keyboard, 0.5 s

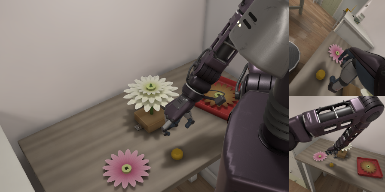R 70 709 681, 0 100 -1, -89 0 -45, 34, tips 12 7 93, 13 71 94, 6 37 62, -8 34 55, -18 33 50. Base. Camera 819, -2 64 77, 100 4 0

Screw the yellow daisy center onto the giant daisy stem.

> f63
